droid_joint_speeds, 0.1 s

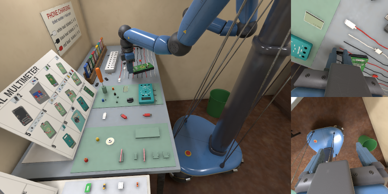R joints 10 -26 131 0 -105 -10, 265 -250 99, 0 -1 -100, 0 -100 1, 94. L joints -19 21 74 0 -96 61, 540 62 65, 0 0 -100, 68 -73 -1, 19. Torso joints 756. Base. Camera 153 751 509, 30 -70 -65, -93 -36 -4

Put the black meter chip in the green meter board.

[0.00, 0.00, 0.00, 0.00, 0.00, 0.00, 0.00, -0.41, 0.44, -0.79, -0.04, 0.36, 0.55, 0.83, 0.000, 0.000, 0.000, 0.00]
